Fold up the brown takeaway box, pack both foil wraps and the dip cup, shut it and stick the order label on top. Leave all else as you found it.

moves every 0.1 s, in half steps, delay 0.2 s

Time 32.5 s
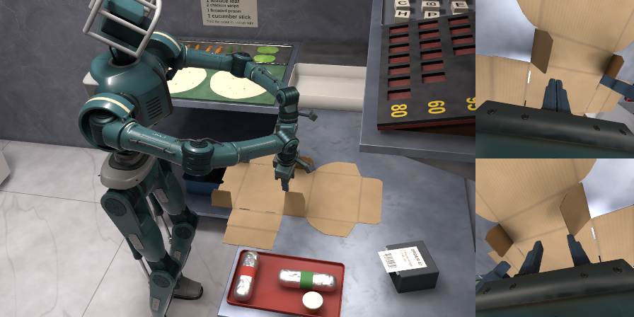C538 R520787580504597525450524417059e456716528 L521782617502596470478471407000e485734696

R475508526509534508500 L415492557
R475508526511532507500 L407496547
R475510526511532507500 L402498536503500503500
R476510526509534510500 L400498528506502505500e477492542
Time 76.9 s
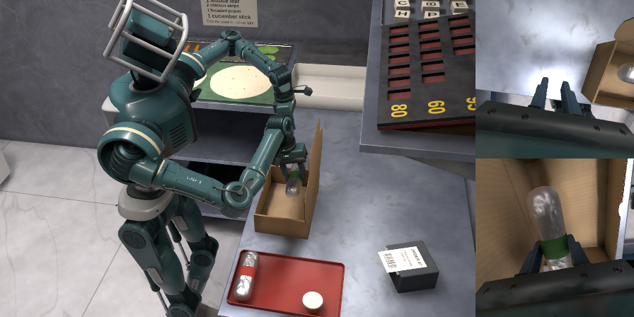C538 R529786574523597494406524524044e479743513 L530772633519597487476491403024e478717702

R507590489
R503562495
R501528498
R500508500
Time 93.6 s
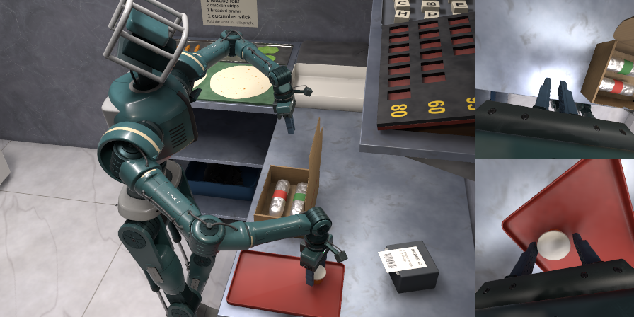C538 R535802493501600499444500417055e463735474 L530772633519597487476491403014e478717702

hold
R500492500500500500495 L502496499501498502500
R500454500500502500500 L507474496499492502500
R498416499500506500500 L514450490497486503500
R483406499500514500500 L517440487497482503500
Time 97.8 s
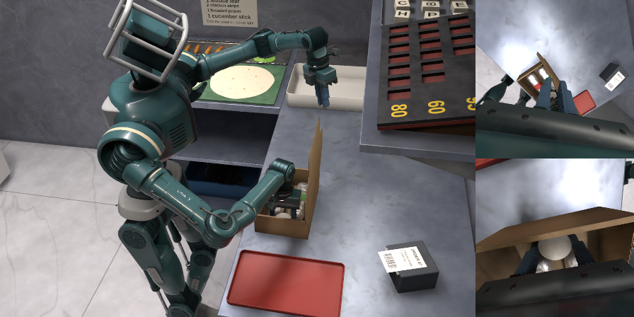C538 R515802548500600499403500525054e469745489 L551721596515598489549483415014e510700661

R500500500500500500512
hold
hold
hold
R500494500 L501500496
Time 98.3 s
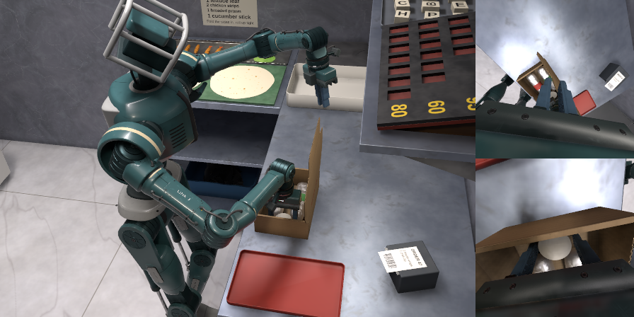C538 R515802548500600499403500525066e469745489 L552721596515598489549483415014e510700661

R502458499 L494502473
R501422496 L487504450504500499500e507478467
R493412485499498496500 L484504438e506468458
R484422469498494492500 L484502438504498499500e507474452
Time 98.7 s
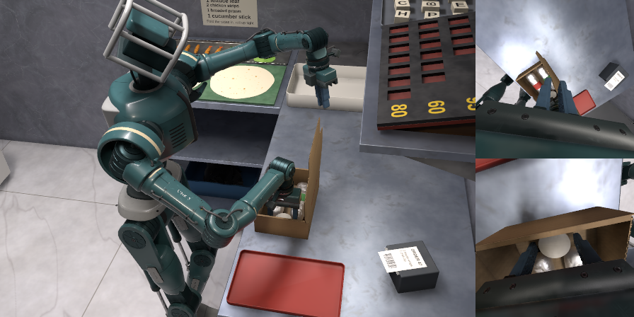C538 R515793548500600499403500525066e471741487 L550722591515598490549484415014e511698657

R477444444497486489500 L484504440504500499500
R469464424495480485500 L484504438504500499500
R465472417495480483500 L485504438504500499500
R466470416495480483500 L485508442504500499500
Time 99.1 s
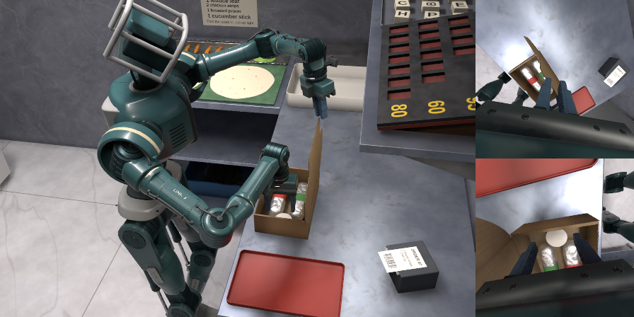C538 R511780536509600497402510515066e464735475 L547723577516599494550486414014e512694646

R482462420497478482500 L482522468
R505454425497478482500 L477534494
R534446438495480483500 L462532511
R556440450495480483500 L448538516
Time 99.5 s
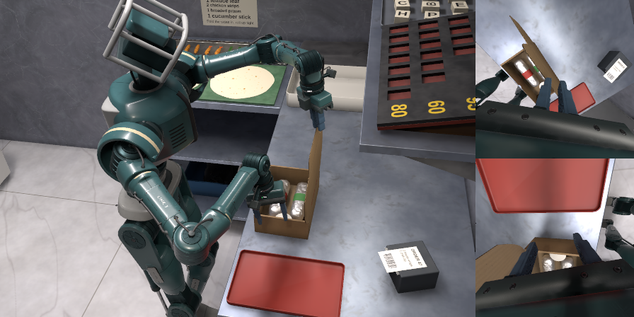C538 R507773520522597497403522501066e449729460 L543726569517599496550488414014e513695640

R568440455495482485500 L450556515
R570440456495482485500 L458562513e500524529
R567438459495482483500 L466562510
R559442461495484485500 L473562508
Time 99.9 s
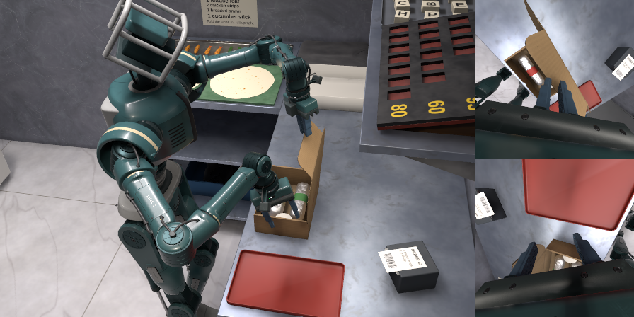C538 R519760509535594498407534486066e447723458 L533733572517598496550488414014e513699647

R537466476497490490500 L485556505
R514488492 L495550504
L504550501
L514552498
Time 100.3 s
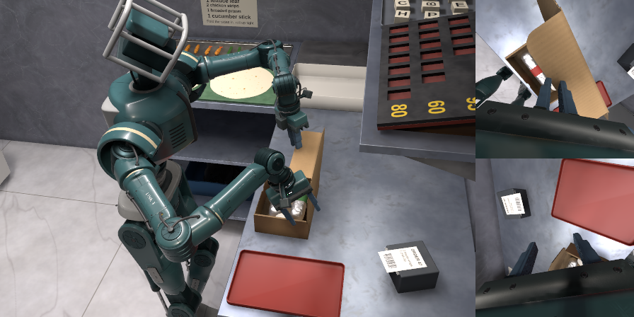C538 R529751503543590500413542476066e448720458 L528746573517598495550488414014e513705649

L525544494
L527530494
L490492503
L450454513
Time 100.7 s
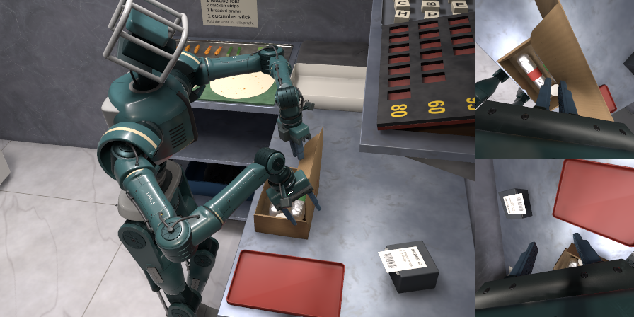C538 R529750503543590500413542476066e448720458 L532755572517599495550488414014e514710648

L440424516e496460514
L451416519e494450514
L481428533497498497500
L509450550494494495500
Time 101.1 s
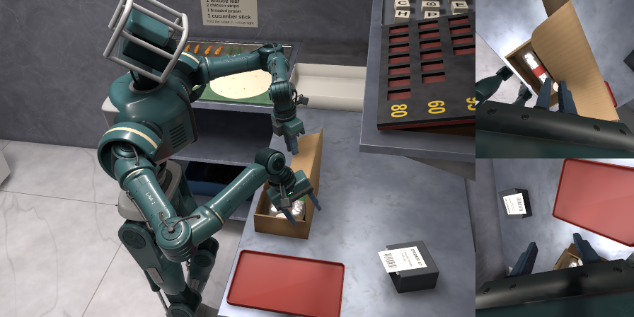C538 R529750503543590500413542476066e448720458 L523744575517598495550487414014e513703651

L537484562490490495500
L556514569489488493500
L564526573489488493500
L565528570489488491500
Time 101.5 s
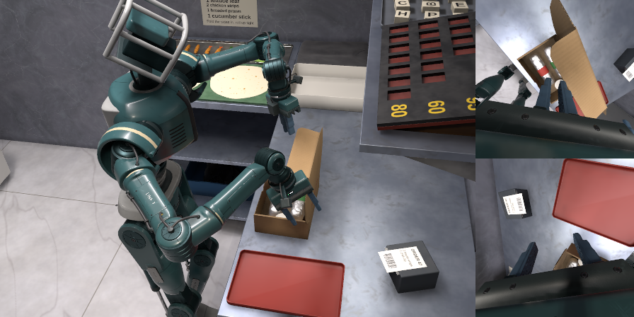C538 R529750503543590500413542476066e448720458 L527737586521597491554480418014e509703666

L565526570487488491500
L565526570487488491500
L566526572489488491500
L566528572489486491500
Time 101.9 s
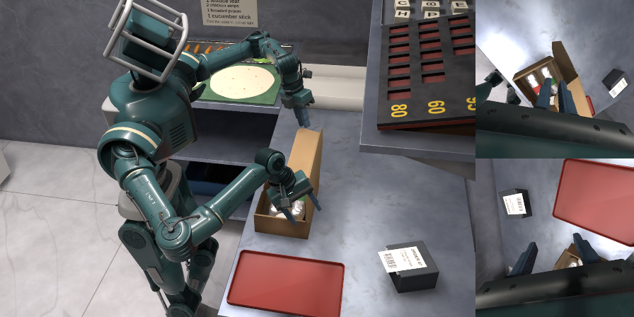C538 R529750503543590500413542476066e448720458 L543743604529594483560468426014e500709681

L565526570489486491500
L559524566489488493500
L537514541494494495500
L513506515
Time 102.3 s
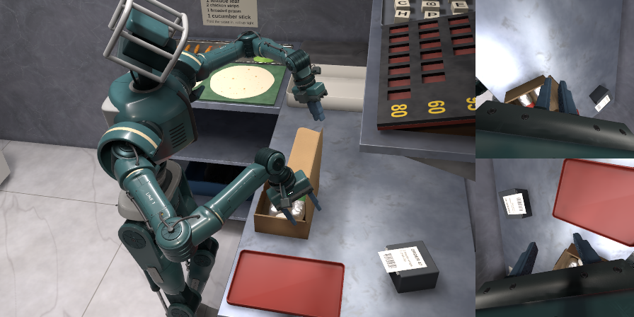C538 R529750503543590500413542476066e448720458 L557749619537591479564459436014e493714690

hold
hold
hold
hold
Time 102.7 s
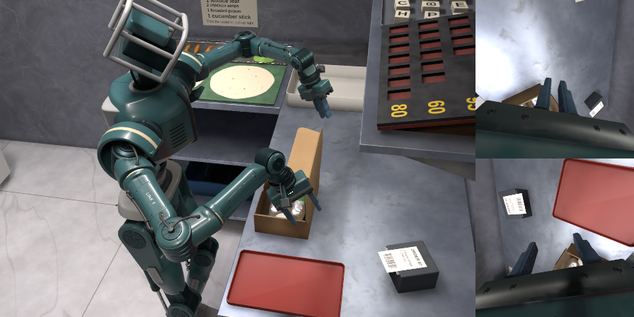C538 R529750503543590500413542476066e448720458 L559750621538590479564458436014e492714691

L499498498
L499498496
hold
hold
hold
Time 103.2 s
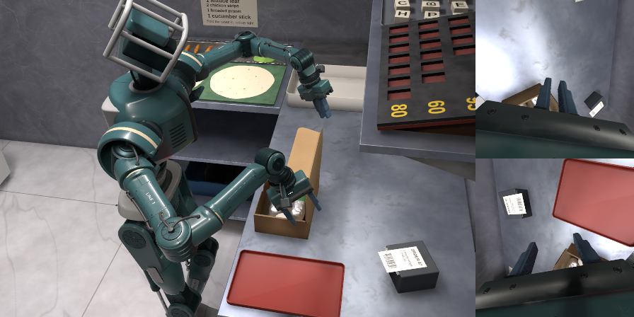C538 R529750503543590500413542476066e448720458 L558750621538590479564458436014e492714691

R519506501501500496520 L518506490497500497540
R538510501499502490500 L537510483495498491540
R543514506499502490500 L544512479495498491540
R541512511499500490500 L539512476495498491540
R531506520500500492500 L523508466498500492540
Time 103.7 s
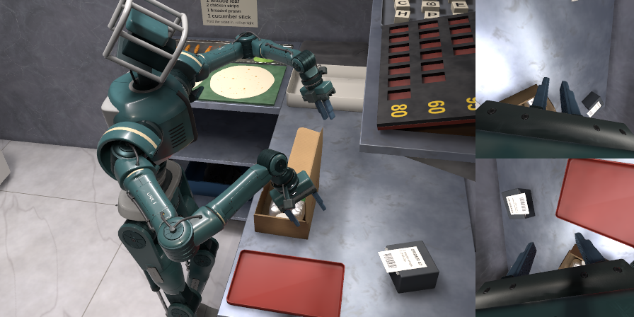C538 R534752503548588499414546477081e450721459 L564751618541588477563454438030e495715688

R522504533 L508504458499500496540
R516502539 L497502455499500498533
R512500540 L491502457
R511500543 L489502457e518496476
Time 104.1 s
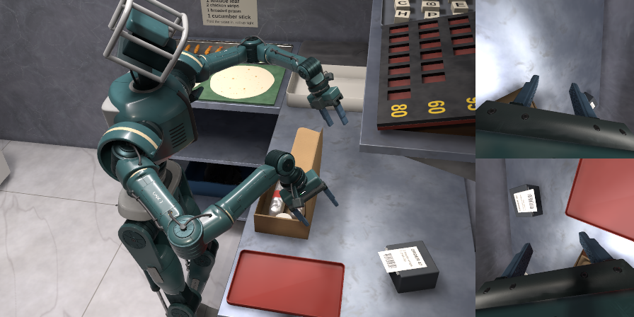C538 R541754510551586499416550477086e456723463 L568753609545586476562450439071e499717683

R506500542 L484500461e513496481
R488500535 L469500474e503500495
R466500531 L453500489e491498513
R457504536504500501500 L445502489497500503500
